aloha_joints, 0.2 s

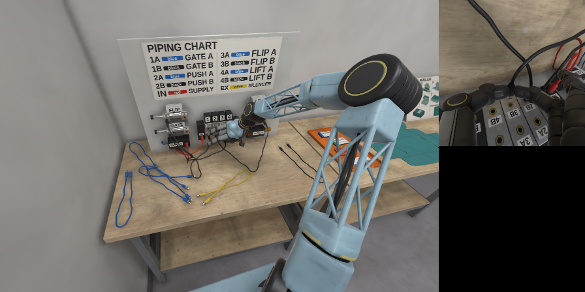R joints 53 42 50 105 -7 25 -97, 801 -77 100, 43 37 -83, -3 92 40, 6, tips 0 -17 158, 30 94 176, 0 12 161, -30 93 177. Torso joints 468. Base. Head -16 40. Camera 22 179 750, 74 -21 -64, -28 -96 0
[0.917, 0.737, 0.880, 1.827, -0.121, 0.431, -1.690, 0.04, 0.000, -0.017, 0.158, 0.030, 0.094, 0.176, 0.000, 0.012, 0.161, -0.030, 0.093, 0.177, 0.468, 0.000, 0.000, 0.000, -0.281, 0.698]

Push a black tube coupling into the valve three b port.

[0.918, 0.736, 0.880, 1.829, -0.121, 0.428, -1.689, 0.00, 0.000, -0.007, 0.153, 0.030, 0.094, 0.177, 0.000, -0.004, 0.152, -0.030, 0.093, 0.177, 0.468, 0.000, 0.000, 0.000, -0.281, 0.698]
